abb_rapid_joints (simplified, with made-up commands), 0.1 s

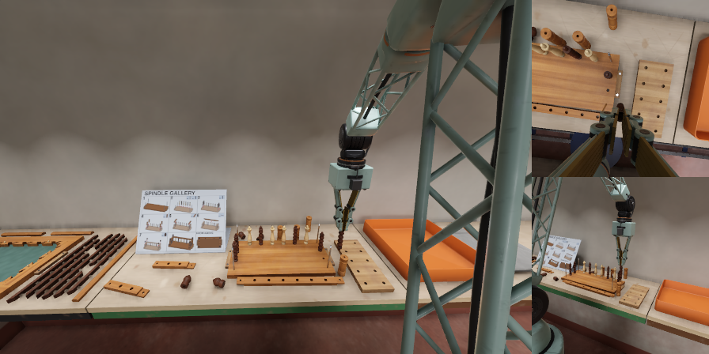R joints 32 12 116 -2 52 -12, 512 -316 1070, -2 -2 -100, -34 -94 2, 8. Torso joints 11. Base. Head -21 20. Camera 67 177 1482, 88 -34 -34, -36 -93 0
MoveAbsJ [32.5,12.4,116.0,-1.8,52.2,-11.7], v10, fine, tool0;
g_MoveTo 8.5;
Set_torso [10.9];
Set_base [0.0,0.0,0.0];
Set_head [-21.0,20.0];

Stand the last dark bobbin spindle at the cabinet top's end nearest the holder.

MoveAbsJ [29.7,14.8,116.7,-0.2,48.7,-10.1], v300, fine, tool0;
g_MoveTo 0.0;
